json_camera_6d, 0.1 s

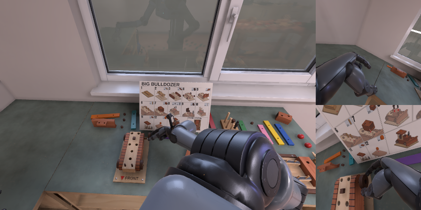R -32 173 794, -87 45 18, 16 -9 98, 23, tips 16 17 124, 26 70 125, 6 45 64, -14 43 57. L -553 342 506, 57 -12 82, 71 57 -41, 35, tips 17 -11 123, 27 -81 125, 6 -44 75, -13 -41 67. Base. Head -58 42. Camera 727, 0 -74 -67
{"right": {"position": [-0.032, 0.173, 0.794], "rotation": [-0.462, -0.887, -0.007, 0.159, -0.091, 0.983], "gripper": 0.023, "thumb": [0.016, 0.017, 0.124], "index": [0.026, 0.070, 0.125], "middle": [0.006, 0.045, 0.064], "ring": [-0.014, 0.043, 0.057]}, "left": {"position": [-0.553, 0.342, 0.506], "rotation": [0.418, -0.813, -0.406, 0.710, 0.571, -0.412], "gripper": 0.035, "thumb": [0.017, -0.011, 0.123], "index": [0.027, -0.081, 0.125], "middle": [0.006, -0.044, 0.075], "ring": [-0.013, -0.041, 0.067]}, "base": [0.000, 0.000, 0.000], "head": [-1.011, 0.732]}

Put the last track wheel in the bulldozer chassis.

{"right": {"position": [-0.033, 0.174, 0.795], "rotation": [-0.464, -0.886, -0.011, 0.150, -0.091, 0.984], "gripper": 0.008, "thumb": [0.018, 0.026, 0.123], "index": [0.025, 0.062, 0.123], "middle": [0.006, 0.045, 0.064], "ring": [-0.014, 0.043, 0.057]}, "left": {"position": [-0.553, 0.342, 0.506], "rotation": [0.418, -0.813, -0.406, 0.710, 0.571, -0.412], "gripper": 0.035, "thumb": [0.017, -0.010, 0.123], "index": [0.026, -0.080, 0.125], "middle": [0.006, -0.043, 0.075], "ring": [-0.013, -0.041, 0.067]}, "base": [0.000, 0.000, 0.000], "head": [-1.011, 0.732]}
